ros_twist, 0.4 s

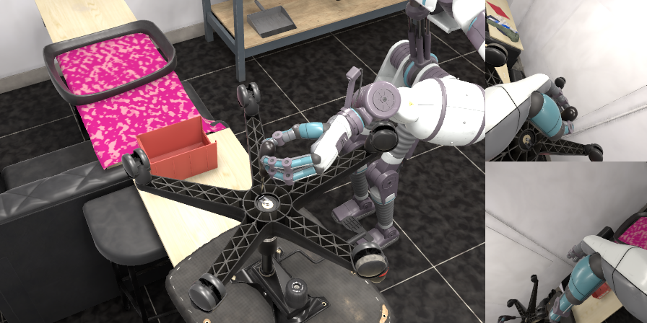R 548 -176 731, 40 85 -33, 83 -49 -25, 119, tips 21 -14 152, 30 130 154, 6 130 155. L 798 530 576, 84 -49 -21, -46 -87 18, 25, tips 21 -34 153, 29 -79 154, 6 -79 154. Camera 1181 1247 1388, -28 -64 -72, -90 43 -3

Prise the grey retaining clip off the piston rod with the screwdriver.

right_twist: {linear: {x: 0.000, y: 0.000, z: 0.000}, angular: {x: 0.00, y: 0.00, z: 0.00}}
right_gripper: {position: 0.119}
right_thumb: {thumb_x: 0.000, thumb_y: 0.000, thumb_z: 0.000}
right_index: {index_x: 0.000, index_y: 0.000, index_z: 0.000}
right_middle: {middle_x: 0.000, middle_y: 0.000, middle_z: 0.000}
left_twist: {linear: {x: -0.004, y: -0.001, z: -0.008}, angular: {x: 0.05, y: -0.01, z: 0.00}}
left_gripper: {position: 0.010}
left_thumb: {thumb_x: 0.000, thumb_y: 0.000, thumb_z: 0.000}
left_index: {index_x: 0.000, index_y: 0.000, index_z: 0.000}
left_middle: {middle_x: 0.000, middle_y: 0.000, middle_z: 0.000}
